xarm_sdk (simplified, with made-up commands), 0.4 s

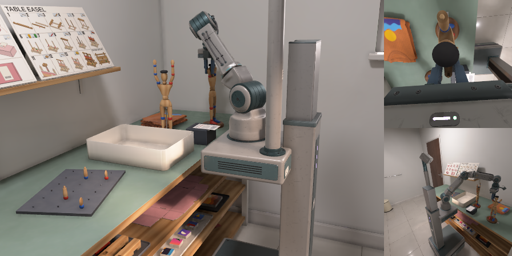R 415 -460 310, 0 0 -100, -100 0 0, 23. Base. Camera -362 1367 564, 42 -86 -27, -90 -43 -3
arm.set_servo_cartesian([415.1, -460.5, 309.9, -180.0, 0.1, -90.2])
arm.set_gripper_position(181)
base.move(0.0, 0.0, 0.0)

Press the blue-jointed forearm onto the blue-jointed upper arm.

arm.set_servo_cartesian([410.5, -410.5, 353.4, -179.9, 0.0, -90.2])
